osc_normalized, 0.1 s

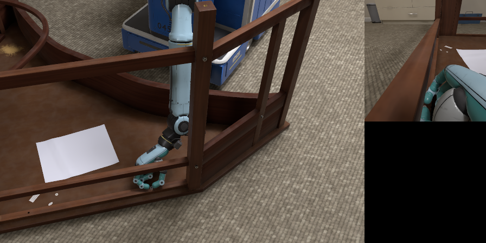R 975 313 41, 44 35 -83, 63 -78 0, 2, tips 20 40 128, 22 68 130, 8 53 75, -12 51 67, -26 49 61. Camera 1666 824 1287, -60 -34 -72, -51 86 2

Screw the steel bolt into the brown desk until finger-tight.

[0.000, 0.007, 0.005, -0.001, -0.001, 0.140, 0.92, -0.001, 0.007, 0.000, 0.000, 0.000, 0.000, 0.000, -0.003, 0.014, 0.000, -0.007, -0.002, 0.000, 0.000, 0.000]
